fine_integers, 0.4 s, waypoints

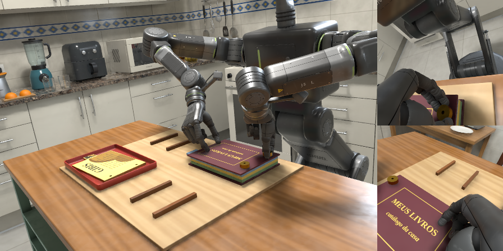R 431 -2 56, -13 45 -88, 96 28 0, 31, tips 17 15 124, 16 78 125, 6 44 72, -10 40 64, -21 39 58. L 393 170 58, 0 -1 -100, 86 50 -1, 16, tips 17 -31 124, 24 -63 126, 6 -62 125, -10 -43 55, -22 -42 51. Base. Camera 1058 671 395, -61 -74 -29, -75 65 -12
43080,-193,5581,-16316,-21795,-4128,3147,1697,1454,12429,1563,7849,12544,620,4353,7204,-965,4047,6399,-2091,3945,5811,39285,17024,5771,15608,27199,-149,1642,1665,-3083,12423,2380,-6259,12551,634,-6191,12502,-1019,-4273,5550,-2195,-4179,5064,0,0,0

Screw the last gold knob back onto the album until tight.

42978,-241,5166,-16354,-21772,-4089,3173,1481,1526,12440,1540,7911,12555,623,4357,7146,-969,4045,6397,-2061,3947,5826,39271,16991,5753,25812,17887,72,123,1472,-4321,12044,2323,-5614,12349,638,-5813,12317,-1069,-4224,5600,-2153,-4179,5065,-7,1,2
